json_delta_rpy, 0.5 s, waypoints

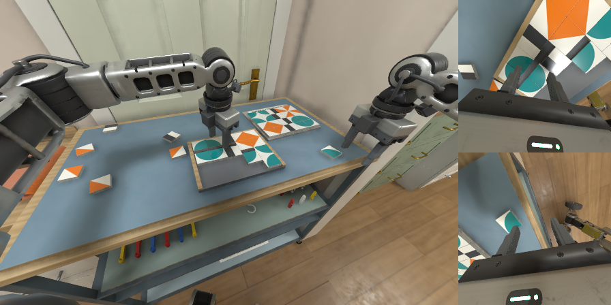R 504 -286 77, -1 1 -100, -93 -37 1, 63. L 495 113 80, 15 6 -99, -59 -80 -14, 52. Base. Head 10 42. Camera 122 14 368, 73 13 -67, 17 -98 0

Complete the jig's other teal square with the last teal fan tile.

{"right": {"position": {"x": 60.9, "y": 24.3, "z": -25.7}, "rotation": {"roll": -0.3, "pitch": -0.8, "yaw": 18.8}}, "left": {"position": {"x": 20.8, "y": 141.6, "z": 6.9}, "rotation": {"roll": -4.3, "pitch": -1.9, "yaw": 19.3}}}
